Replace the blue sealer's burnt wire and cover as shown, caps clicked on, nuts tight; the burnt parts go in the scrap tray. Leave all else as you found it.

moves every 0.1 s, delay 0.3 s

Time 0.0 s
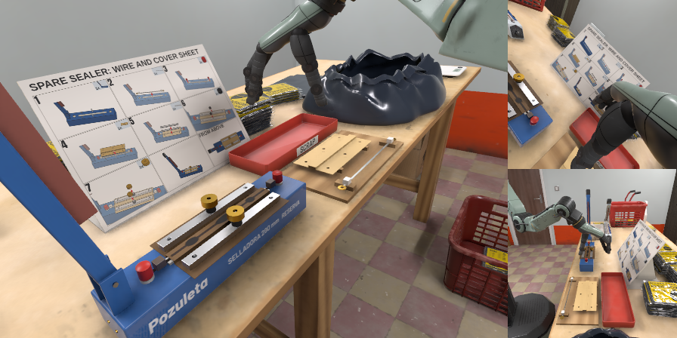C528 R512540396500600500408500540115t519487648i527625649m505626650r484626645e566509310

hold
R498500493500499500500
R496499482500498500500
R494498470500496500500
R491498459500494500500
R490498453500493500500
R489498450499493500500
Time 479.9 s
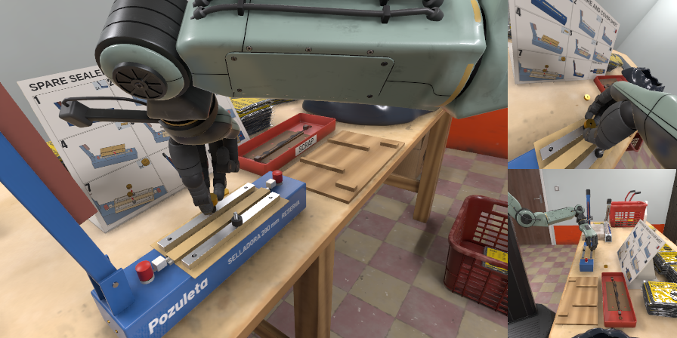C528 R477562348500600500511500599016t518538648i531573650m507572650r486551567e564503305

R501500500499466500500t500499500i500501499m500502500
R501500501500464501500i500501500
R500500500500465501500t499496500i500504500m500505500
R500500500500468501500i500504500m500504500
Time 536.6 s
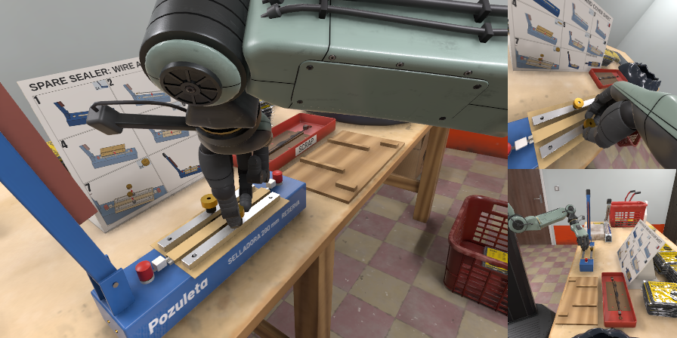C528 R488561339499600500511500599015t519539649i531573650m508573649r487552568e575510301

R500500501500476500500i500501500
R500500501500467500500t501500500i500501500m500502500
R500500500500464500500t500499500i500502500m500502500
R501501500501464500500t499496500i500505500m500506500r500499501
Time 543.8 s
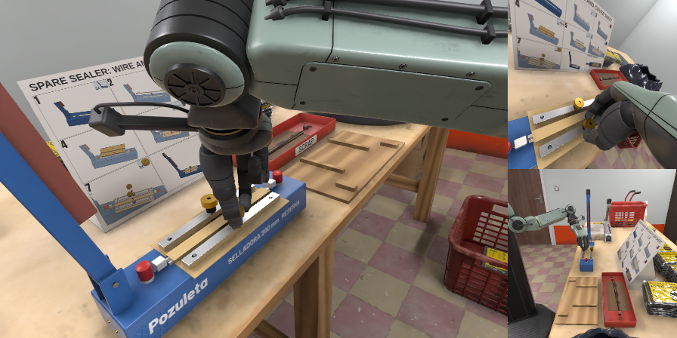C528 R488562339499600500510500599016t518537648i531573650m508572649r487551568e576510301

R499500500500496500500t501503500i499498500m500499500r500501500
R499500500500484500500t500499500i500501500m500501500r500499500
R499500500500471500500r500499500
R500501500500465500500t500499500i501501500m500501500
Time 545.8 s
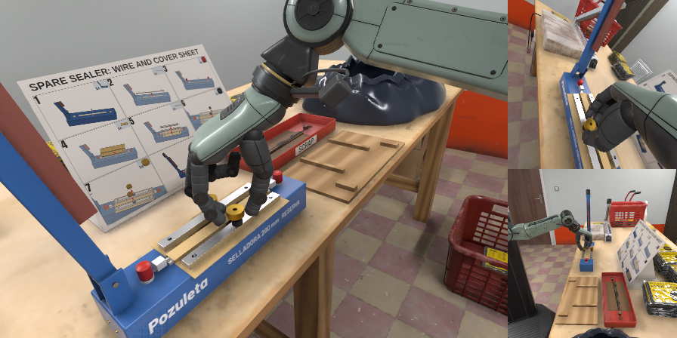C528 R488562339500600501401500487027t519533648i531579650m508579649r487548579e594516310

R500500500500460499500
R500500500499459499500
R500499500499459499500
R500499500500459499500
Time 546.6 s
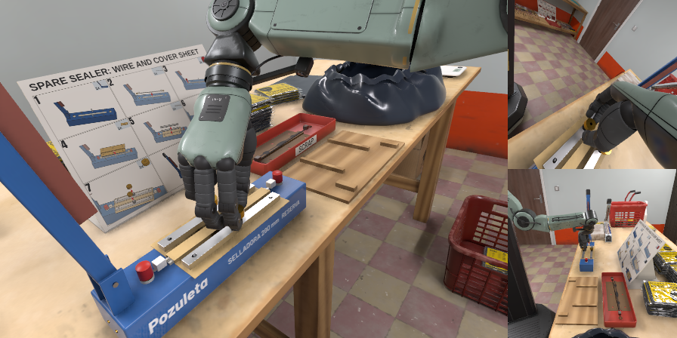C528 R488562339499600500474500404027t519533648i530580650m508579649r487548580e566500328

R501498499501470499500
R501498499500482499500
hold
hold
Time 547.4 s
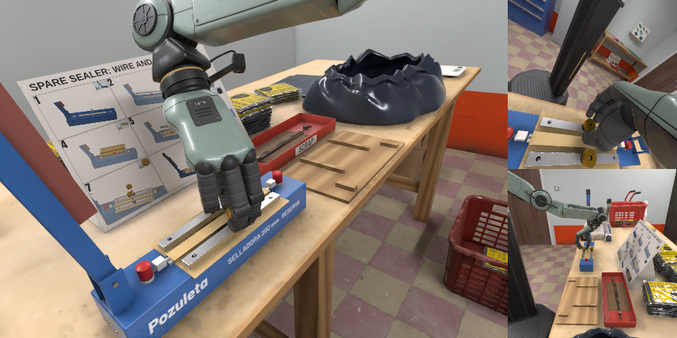C528 R488561339500600500544500410027t519533648i530580650m508579649r487548580e545479331

R501500501500502500500t500504500i500494500m500496500
R501500500500503500500t501499500i500494500m500501500
R501500500500505500500t501503499i500498499m500499499
R500501501500515500500t502509497i499497498m500496498r500500497
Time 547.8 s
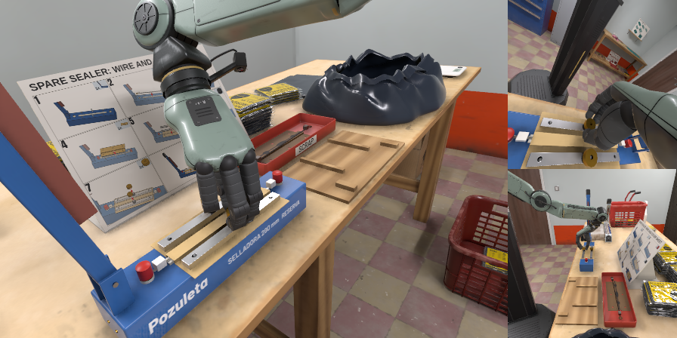C528 R488561339500600500542500409020t519536649i530575650m508576650r487548580e546480331

R500500501500527500500t501512497i499497498r500500496
R501500500500534500500t501508498
R501500500500536501500t501508498i499495498m500496499r500500497
R500500500500538501500t502510497i499494498m500495498r500500497
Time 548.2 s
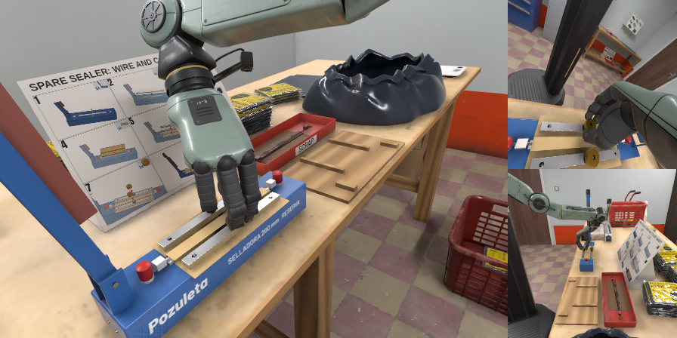C528 R488562340500600501531501405018t519538648i531574650m508575649r487548579e549484331

R500500500500540501500t502511497m500494498r500500497
R500500500500541501500t502513497i499493498r500501497
R500500500500541501500m499494498r500501497
R500500500500541501500r500501497
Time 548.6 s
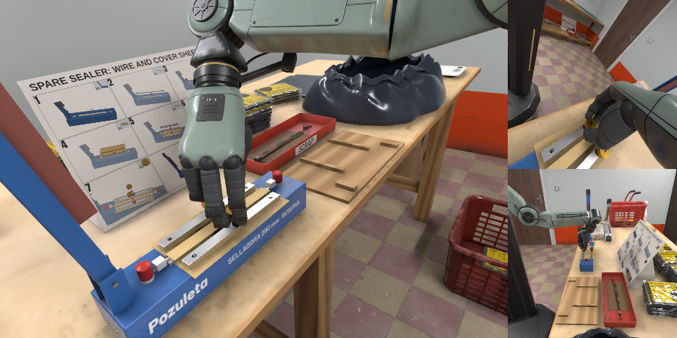C528 R488562340501600501477501403016t519539648i531574650m508575649r487548574e565498329

R500500500500540501500r500501497
R500500500500538501500
R499500500500535500500
R499500500500533500500t501512496i498492498r500502499
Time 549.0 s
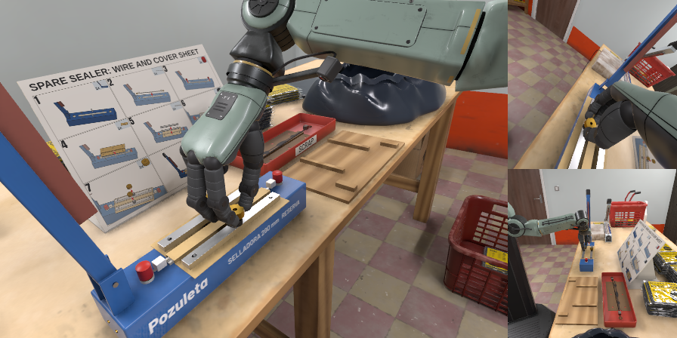C528 R488562340500600500424501435015t519539648i531574650m508574649r487550570e582510320

R499500500501532501500
R500500500501530501500
R500500501500529500500
R499500501500529500500
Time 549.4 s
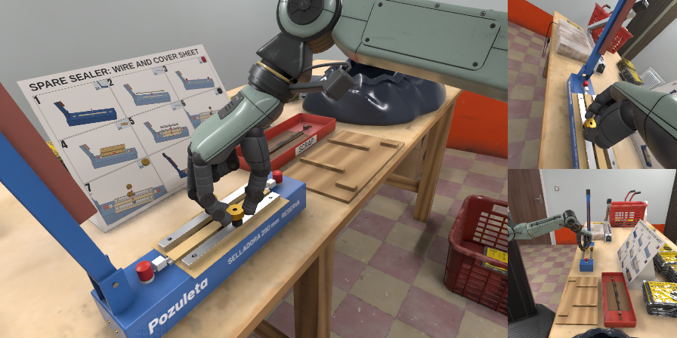C528 R488562339501600500401501485015t520539648i531574650m508573649r487551568e593516311

R500500501501530500500
R500500501501530500500
R500500501501529500500
R500500501500530500500
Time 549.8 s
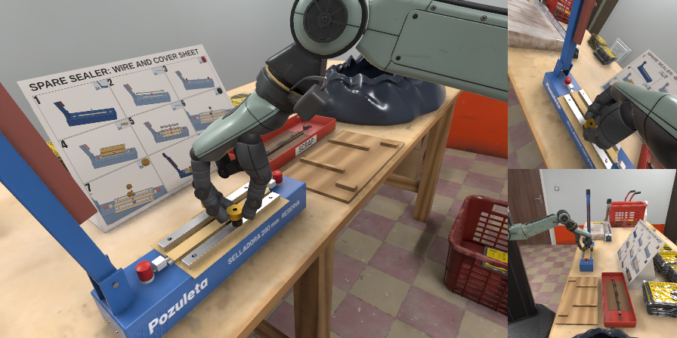C528 R488562339500600500405500530015t519539648i531573650m507573649r487552568e598517306

R500500501500531500500
R500500501500532499500
R500501501500534499500m500497499
R500501501500537499500
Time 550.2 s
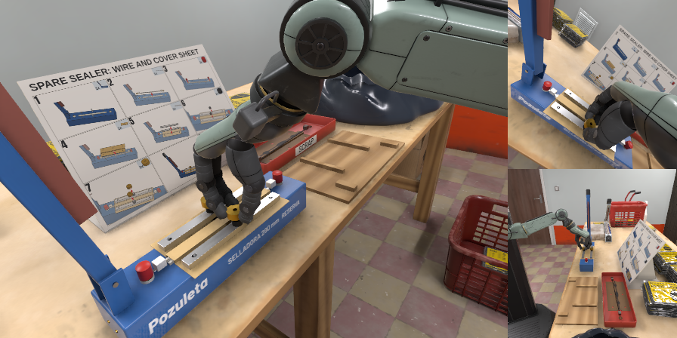C528 R488562339499600500428500569015t519538648i531573650m507573649r487552568e597517303

R501500501500537498500
R501500501500536498500
R501500501500529498500
R501500501500514499500
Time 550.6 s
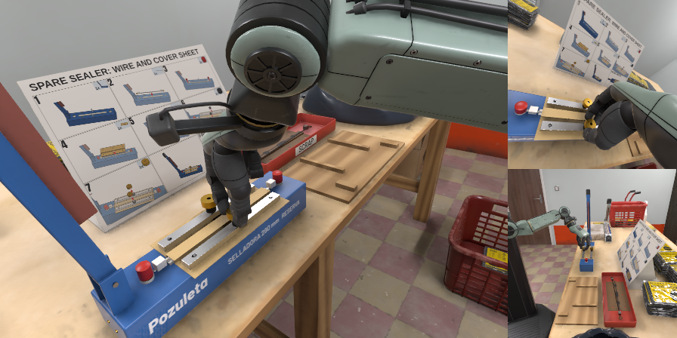C528 R488562339498600500471500596015t519538648i531572650m507573649r487552568e587514302

R501500501500504499500
R502500501
hold
Rt501508498i499497499m500498499
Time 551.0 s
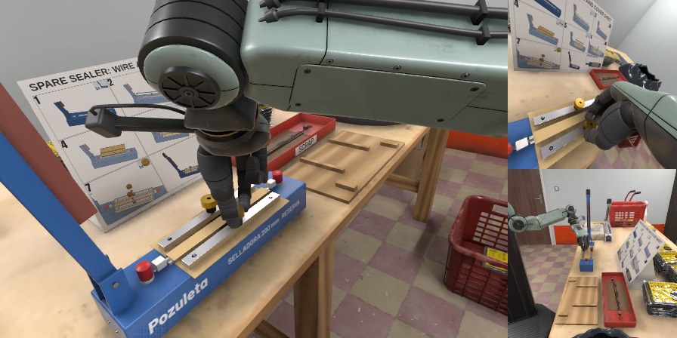C528 R488562339499600501511499599015t518538648i530572650m507573649r487552568e575510301

R501500501499498499500t500501500i500499500m500499500
R502500501499491499500t500499500i500501500m500501500
R502501501500479499500
R501501500500468499500t500500499i500501500m500502500
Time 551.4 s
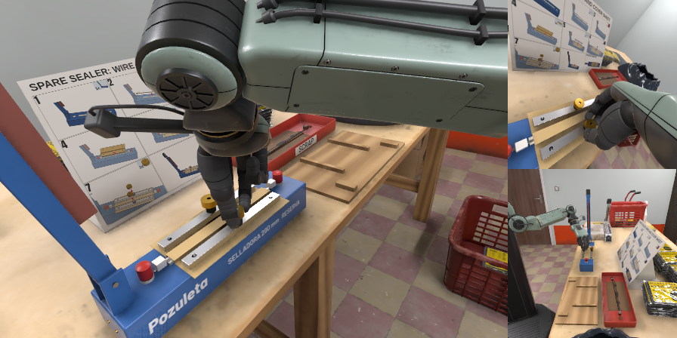C528 R488562339499600501511499599016t518538648i530572650m507573649r487552568e575510301

R502501500500464499500i500502500m500502500
R502501500500463500500t499498500i500504500m500504500
R502501501499465500500t499498500m500503500
R501501501499467500500t499498500
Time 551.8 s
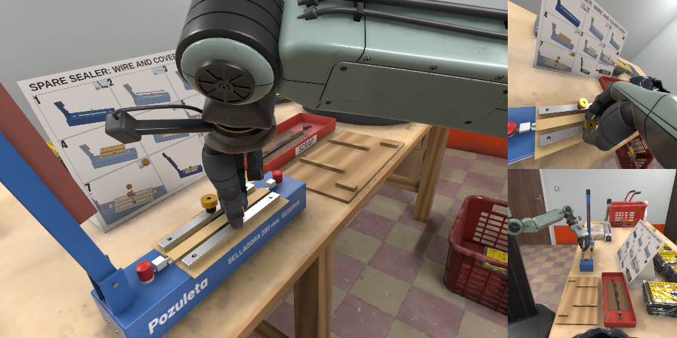C528 R488561339500600501482499598020t519535649i531573650m507574649r487552568e583513301

R501502500500468500500t500499500i500502500r500498504
R501501499500469500500t501500500i500502500m500501500r500499506
R501501499499469500500i500502500m501501500r500499506
R501501500499470500500r500499506
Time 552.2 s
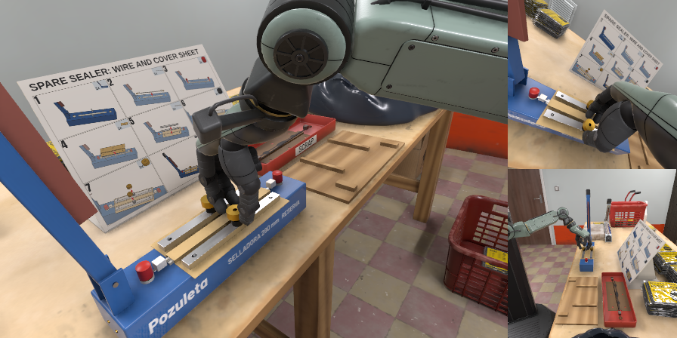C528 R488561340500600500435500576026t518533648i531577650m507578649r487552568e594517303

R501501500499470500500r500498505
R501501500499470500500r500498504
R500501500499470500500m500501501r500499503
R500501500499469500500
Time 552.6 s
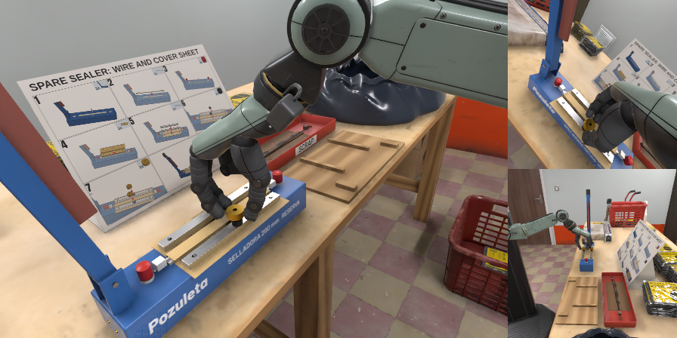C528 R488561339500600501408500539027t519532648i531579650m508579649r487550575e598517305

R500500500499468500500
R500500501499467500500
R500500501500465499500
R500500500500462499500
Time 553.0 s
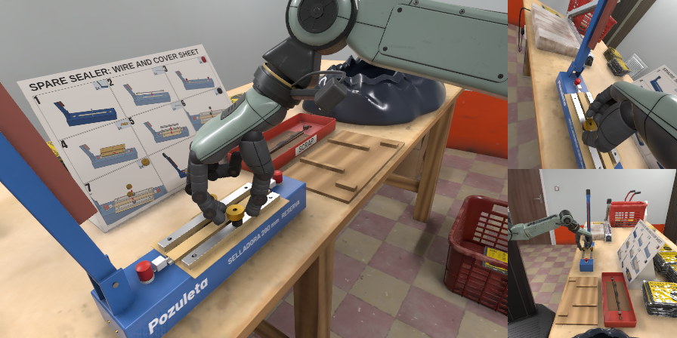C528 R488562339500600501400500494028t519533648i531579650m508580650r487548579e595516309

R500500499499460499500
R500500500499459499500
R500499500499459499500
R500499500499458499500
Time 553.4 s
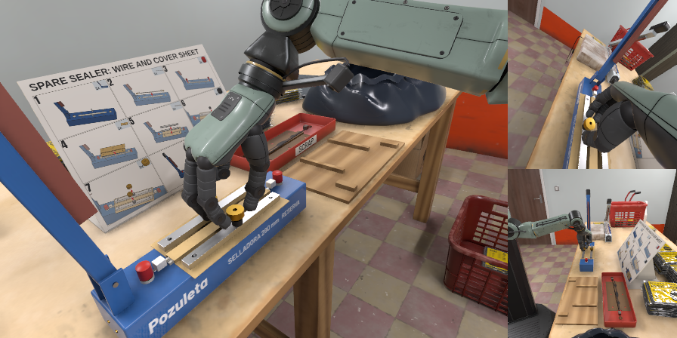C528 R488562340500600502417501444028t519533648i531579650m508580650r487548580e585512318

R500499499499458499500
R500499499500460499500
R500499499500463499500
R501498499500465498500
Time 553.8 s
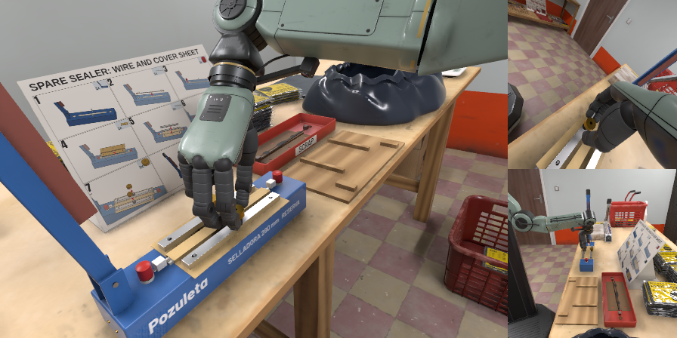C528 R488562340499600501466501406028t519533648i531579650m508580650r487548580e568501327

R501498499500467498500
R501498499500475499500
R501498499500488499500
hold
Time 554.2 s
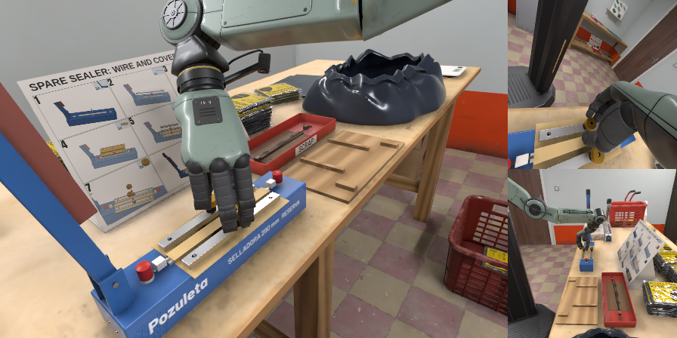C528 R488562340499600500523501403028t519533648i531579650m508580650r487548580e552486331

hold
hold
R500500499500501500500t501503500i500497500m500496499
R500500499500502500500t501504500i500495500m500494499
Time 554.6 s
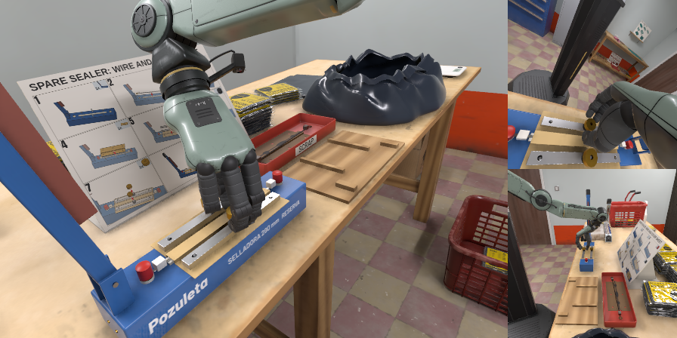C528 R488562339500600500544500410028t519533648i531579650m508580650r487548580e545479331

R500500500500503500500m500495500
Rt500500501i500495500m500496500
R501500500500502500500t500498500i500498500m500496500
R501500500500505500500t500502500m500499500
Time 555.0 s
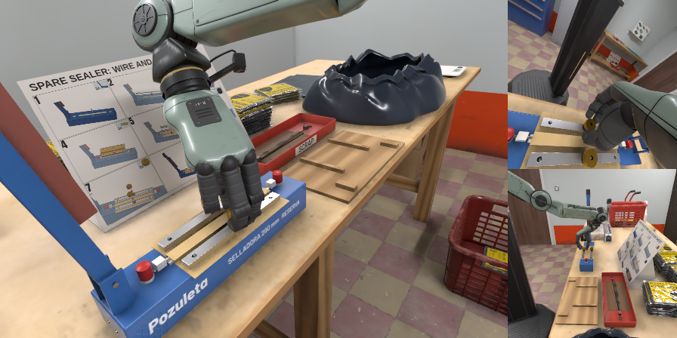C528 R488562339500600500543500410023t519535648i531577650m508576649r487548580e545479331

R500501501500515500500t501508498i499497499m500497499r500500498
R500500501500525500500t501514496i499494498m499495497r500500496
R501500501500532501500t502514496i499493498m499493497
R501500500500536501500t502514496i499492497m499492496r500500496
